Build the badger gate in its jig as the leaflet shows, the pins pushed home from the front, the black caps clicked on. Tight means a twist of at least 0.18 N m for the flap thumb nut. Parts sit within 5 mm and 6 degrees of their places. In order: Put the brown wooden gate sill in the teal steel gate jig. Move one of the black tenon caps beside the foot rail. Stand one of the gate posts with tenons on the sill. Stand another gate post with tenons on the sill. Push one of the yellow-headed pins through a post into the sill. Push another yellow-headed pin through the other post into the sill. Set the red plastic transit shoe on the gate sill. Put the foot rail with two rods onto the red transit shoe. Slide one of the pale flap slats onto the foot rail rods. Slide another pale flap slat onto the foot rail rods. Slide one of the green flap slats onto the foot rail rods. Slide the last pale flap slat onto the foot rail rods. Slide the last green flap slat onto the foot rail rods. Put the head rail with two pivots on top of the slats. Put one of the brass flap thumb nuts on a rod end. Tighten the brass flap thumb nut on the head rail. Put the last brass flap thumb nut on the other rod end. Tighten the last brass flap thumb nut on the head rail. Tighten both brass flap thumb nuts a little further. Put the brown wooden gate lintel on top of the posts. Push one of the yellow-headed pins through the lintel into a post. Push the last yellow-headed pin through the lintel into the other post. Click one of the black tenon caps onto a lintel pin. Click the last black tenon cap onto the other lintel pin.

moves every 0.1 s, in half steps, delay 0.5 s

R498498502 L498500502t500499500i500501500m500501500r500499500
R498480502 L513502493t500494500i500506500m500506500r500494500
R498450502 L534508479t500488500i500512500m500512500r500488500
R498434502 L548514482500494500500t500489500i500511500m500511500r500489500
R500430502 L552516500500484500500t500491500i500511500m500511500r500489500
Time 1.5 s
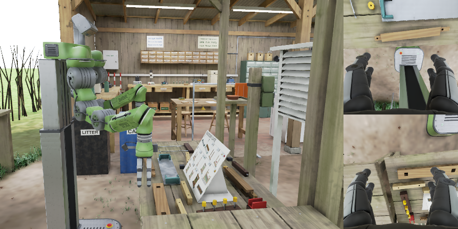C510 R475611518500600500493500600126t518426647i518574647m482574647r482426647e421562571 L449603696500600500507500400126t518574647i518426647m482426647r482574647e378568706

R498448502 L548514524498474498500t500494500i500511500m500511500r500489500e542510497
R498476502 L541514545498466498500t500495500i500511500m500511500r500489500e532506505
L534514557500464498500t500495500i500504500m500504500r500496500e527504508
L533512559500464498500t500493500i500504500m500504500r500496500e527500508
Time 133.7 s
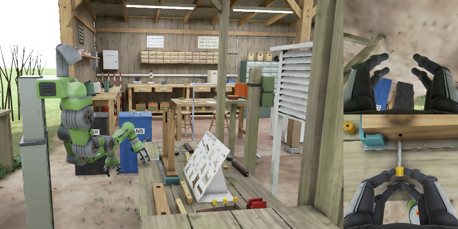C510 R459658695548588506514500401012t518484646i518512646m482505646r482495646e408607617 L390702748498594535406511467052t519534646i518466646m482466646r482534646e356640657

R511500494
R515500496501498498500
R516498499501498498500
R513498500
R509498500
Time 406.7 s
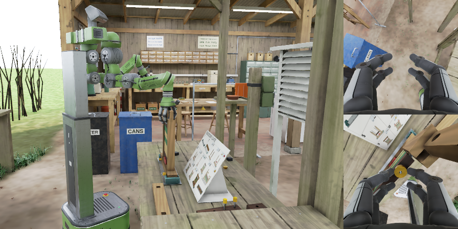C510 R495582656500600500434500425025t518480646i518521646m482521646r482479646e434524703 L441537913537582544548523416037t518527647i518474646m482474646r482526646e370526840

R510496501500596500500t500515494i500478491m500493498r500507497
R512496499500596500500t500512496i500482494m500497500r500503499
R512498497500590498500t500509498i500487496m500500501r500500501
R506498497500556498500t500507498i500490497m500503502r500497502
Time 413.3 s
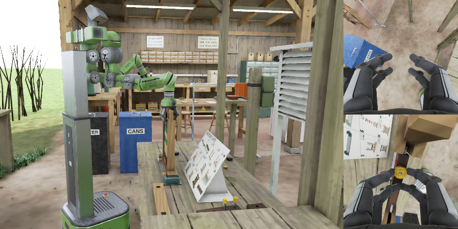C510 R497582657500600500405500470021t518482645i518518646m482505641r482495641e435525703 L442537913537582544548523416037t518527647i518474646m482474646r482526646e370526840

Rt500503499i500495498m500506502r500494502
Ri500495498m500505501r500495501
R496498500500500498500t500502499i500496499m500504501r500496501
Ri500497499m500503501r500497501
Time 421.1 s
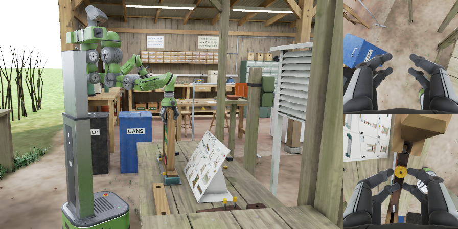C510 R497582657501600500409500458029t518477646i518522646m482510642r482490642e435526703 L441537913537582544548523416037t518527647i518474646m482474646r482526646e370525840

Rt500503500i500497500m500499501r500501501
Rt500505500i500495500m500496501r500503501
R498498500498502500500r500504501
Rt500504499i500493498m500494498r500506498
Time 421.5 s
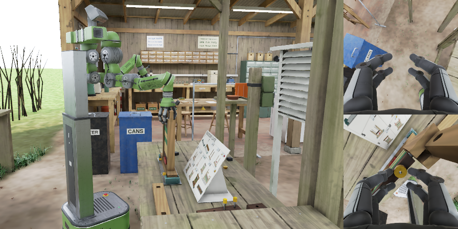C510 R495582656500600500436500423032t518476647i518524647m482522646r482478646e434524702 L441537913537582544548523416037t518527647i518474646m482474646r482526646e370525840

R498498502500508500500t500514495i500479492m500480492r500519492
R500498504500540500500t500521490i500469485m500471486r500529486
R505498508500574500500t500517493i500475489m500482492r500518492e506502501 Le502502500
R509496507500592500500t500511495i500483493m500497499r500503499
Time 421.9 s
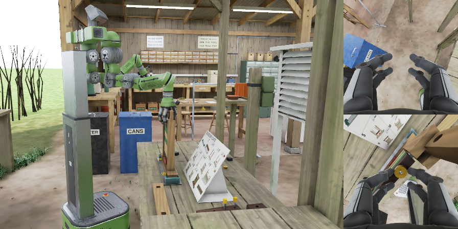C510 R495582656500600500436500424027t518479647i518522647m482522647r482478647e434524702 L442537913537582544548523416037t518527647i518474646m482474646r482526646e370525840

R511496507500596500500t501508497i500487495m500502501r500498501
R512496503500596500500t501505498i500491497m500505502r500495502
R512496501500596498500t500504499i500494498m500507503r500493503
R512496499498596498500t500503499i500495499m500507503r500493503
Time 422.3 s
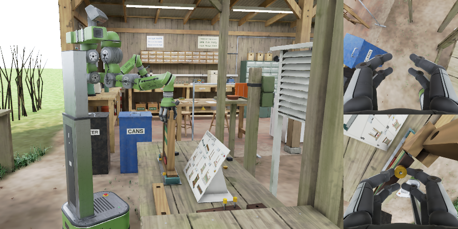C510 R496582656500600500426500433021t518482646i518518646m482505641r482494641e434525702 L441537913537582544548523416037t518527647i518474646m482474646r482526646e370525840

R510498497500590500500
R506498497500556500500
R500498498500520500500t500505499i500493498m500500499r500500499
Rt500506498i500492497m500498499r500502499
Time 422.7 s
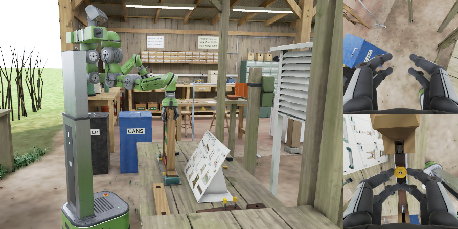C510 R499582657499600500400499497022t519481646i518519646m482508642r482492642e437527702 L442537913537582544548523416037t518527647i518474646m482474646r482526646e370525840

Ri500491497m500497499r500503499
R496498502500494500500t500504499i500493498m500498500r500502500
R490498503500460500500t500501499i500498499m500501500r500499500
R484498504500424500500t500499500i500501500m500502500r500498500
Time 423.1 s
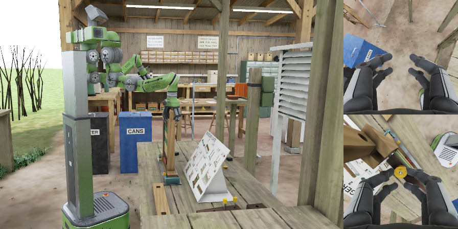C510 R501582657499600500416499555023t518480646i518519647m482514645r482485645e439529701 L442537913537582544548523416037t518527647i518474646m482474646r482526646e370525840

R482496504500408500500t500498500i500502500m500503500r500497500
R482498502500404500500t500498500i500502500m500504500r500496500
R484498498500402498500t500498500i500502500m500504500
R483498496500402500500t500497500i500503500m500504501r500496501
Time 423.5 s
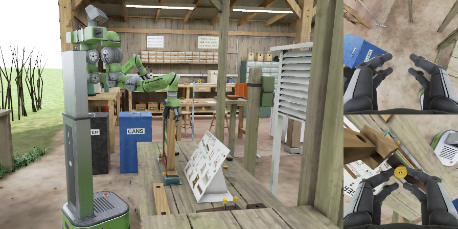C510 R501582657499600500416499554023t518481646i518519647m482512644r482488644e439529701 L441537913537582544548523416037t518527647i518474646m482474646r482526646e370526840

R483498494500404500500t500498500i500503500m500505501r500496501
R485498494500410500500m500506502r500495502
R489498495500444500500r500495502
R496498498500480500500m500504501
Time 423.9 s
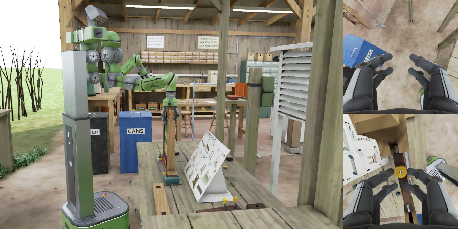C510 R498582657499600500400499493027t518478646i518522647m482515644r482485644e436527702 L441537913537582544548523416037t518527647i518474646m482474646r482526646e370525840

R498498498r500497501
hold
hold
hold
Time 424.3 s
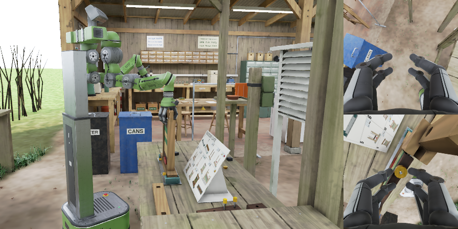C510 R496582656500600499429499429032t518476646i518524647m482520645r482480645e434524703 L442537913537582544548523416037t518527647i518474646m482474646r482526646e370526840

R496498502500502500500t500504500i500495500m500496500r500505500
hold
R496498500500502500500t500504500i500495500m500496500
R498498500500510498500t500506498i500490497m500491497r500510497
R502498504500542498500t500516494i500476490m500478491r500523490
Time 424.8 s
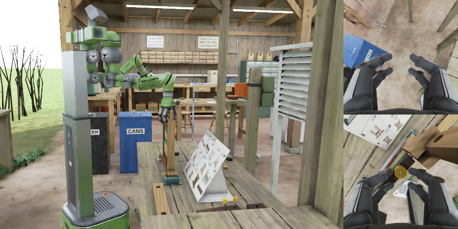C510 R495582656500600500436499423033t518476646i518525647m482524646r482476647e434524702 L442537913537582544548523416037t518527647i518474646m482474646r482526646e370525840

R505498508500574500500t500525488i500464481m500467483r500533482e506502501 Le502502500
R509496507502590500500t500523489i500468483m500477488r500523487
R511496507500594500500t500519492i500473488m500488495r500512495
R512496503500596500500t500514495i500479492m500494498r500506498
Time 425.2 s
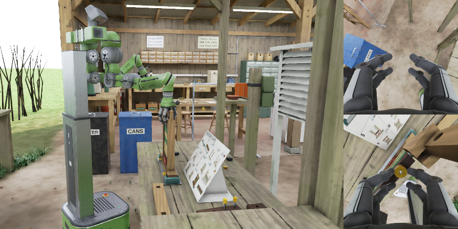C510 R495582656500600500434499425026t518479646i518521647m482520646r482481647e434524703 L441537913537582544548523416037t518527647i518474646m482474646r482526646e370525840

R512496501500596498500t500511497i500484494m500498500r500502500
R510496499500596498500t500509498i500487496m500501501r500499501
R510496497500590500500t500507498i500491497m500504502r500496502
R506498497500556500500t500506498i500493498m500505502r500495502
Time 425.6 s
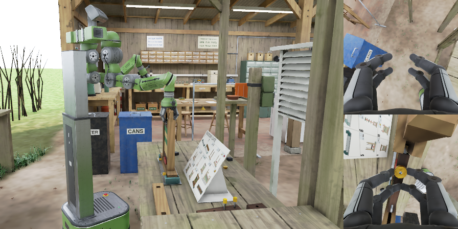C510 R497583657500600500404500471021t518481646i518518646m482506641r482495641e435525703 L442537913537582544548523416037t518527647i518474646m482474646r482526646e370526840

R500498500500520500500t500505498i500494498m500506502r500494502
Rt500504499i500495499m500505502r500495502
Rt500503499i500496499m500504501r500496501
R494498501500494500500t500502499i500497499
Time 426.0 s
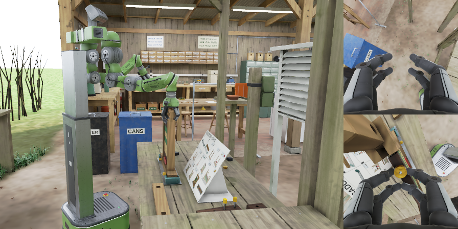C510 R500582657500600500409500541023t518480647i518519646m482508643r482493643e437528702 L442537913537582544548523416037t518527647i518474646m482474646r482526646e370526840

R490498503500460500500t500501500i500499500m500499500r500501500
R486498505500422500500t500500499i500501500m500498499r500502499
R482498504500406500500t500499500m500499499r500501499
R482498500500404498500t500498500i500502500m500501500r500499500
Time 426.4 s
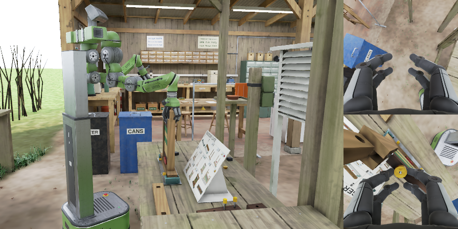C510 R501582657500600500417500556024t518480647i518520647m482514645r482487645e439529701 L442537913537582544548523416037t518527647i518474646m482474646r482526646e370526840

R482500498500404500500t500497500i500503499m500503500r500497500
R483498496500404500500t500496500i500504499m500504500r500496500
R483498494500402500500i500503500m500506501r500493501
R485498492500410500500t500499500i500501500m500507501r500492501
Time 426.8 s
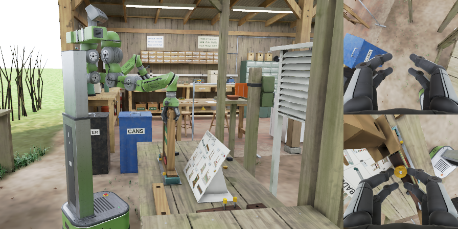C510 R500582658500600500402500520025t518480646i518521647m482514645r482487645e437528702 L442537913537582544548523416037t518527647i518474646m482474646r482526646e370526840

R489498495500444500500m500506501r500493501
R496498498m500504501r500495501
Rm500503501
R498498500500500500500
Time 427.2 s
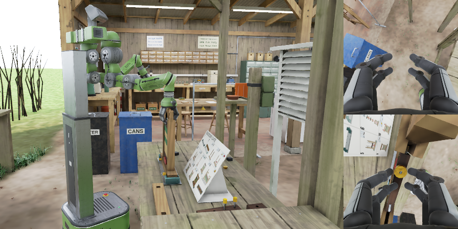C510 R496582657500600500414500449032t518476646i518524646m482517644r482484644e435526703 L441537913537582544548523416037t518527647i518474646m482474646r482526646e370526840

hold
Rt500502500i500498500m500498500r500502500
Rt500505500i500496500m500496500r500504500
Ri500496500m500496500
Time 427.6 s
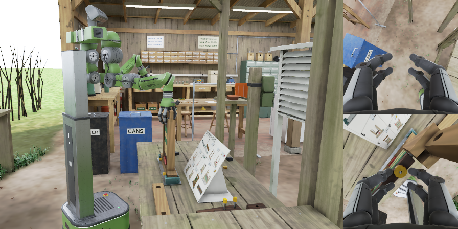C510 R495582656500600500436500423034t518475646i518525646m482523646r482476646e434524703 L441537913537582544548523416037t518527647i518474646m482474646r482526646e370526840

R496498500500502500500t500501500i500499500m500499500r500500501
R498498502500510500500t500508497i500488496m500488496r500511496
R502498504500540498500t500518493i500473489m500474489r500526489
R507498507500574498500t500527487i500462480m500464480r500536480
R509496507500590500500i500465481m500475486r500525486e510508501
R511496507500596500500t500522490i500470485m500484492r500516492e512504499
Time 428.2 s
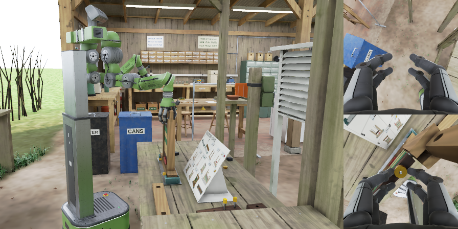C510 R495582656500600500436500423027t518479647i518522646m482521646r482479646e434524702 L442537913537582544548523416037t518527647i518474646m482474646r482526646e370526840

R510496503500596500500t500516494i500477491m500491497r500509497 Le498496500
R512496501500596500500t500513496i500483494m500496500r500504500
R512496499500598500500t501510498i500487496m500500501r500500501
R510498497500590500500t501507498i500490497m500503501r500497501
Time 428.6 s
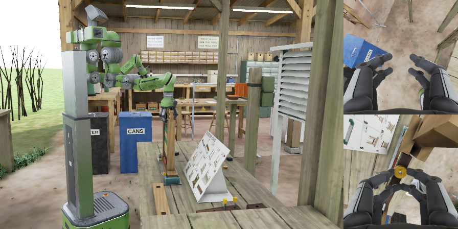C510 R497583657500600500412500453020t518482646i518518645m482505640r482495640e434526703 L442537913537582544548523416037t518527647i518474646m482474646r482526646e370526840

R504498498500556500500t501506499i500492498m500505502r500496502
R498498500498520500500t500504498i500494498m500506502r500495502
Rt500504499i500495499m500506502r500494502
Rt500503499i500496499
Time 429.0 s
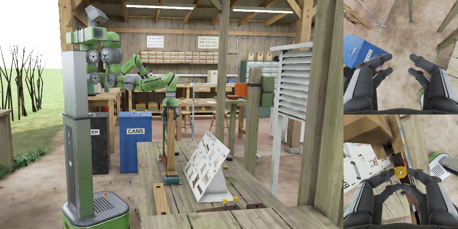C510 R500582657500600500403500524021t518482646i518519646m482506642r482494642e437527702 L442537913537582544548524416037t518527647i518474646m482474646r482526646e370525840

R496498500500494500500t500502499i500497499
R492498501502460500500t500501500i500499500m500499500r500501500
R486498503502422500500t500500499i500501500
R482498504500406500500t500499500i500501500m500499500
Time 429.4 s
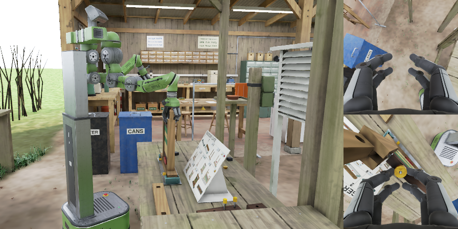C510 R501582657499600499417500556023t518481647i518519647m482511644r482489644e439529701 L442537913537582544548523416037t518527647i518474646m482474646r482526646e370525840

R482498502500404498500t500498500i500501500m500501500r500499500
R482500500500402500500t500498500i500502500m500503500r500498500
R483498496500404500500t500496500i500504500m500507500r500493500
R485498494500404500500t500497500i500503500m500509501r500491501
